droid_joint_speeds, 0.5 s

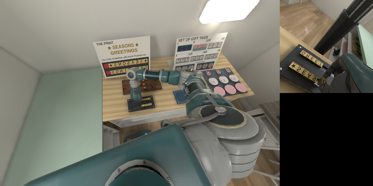R joints 47 36 -76 89 87 -95 -117, 367 -108 849, 0 -2 -100, -98 20 -1, 4, tips 15 32 124, 16 58 126, 7 45 63, -10 42 56, -22 42 51. Torso joints 821. Base. Head -20 64. Camera 112 -25 1521, 41 -15 -90, -34 -94 0

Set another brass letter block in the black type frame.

[-0.04, 0.02, 0.00, -0.05, 0.00, 0.04, -0.12, 1.00, 0.000, 0.000, 0.000, 0.000, 0.000, 0.000, 0.000, 0.000, 0.000, 0.000, 0.000, 0.000, 0.000, 0.000, 0.000, 0.000, 0.000, 0.000, 0.000, 0.00, 0.00]
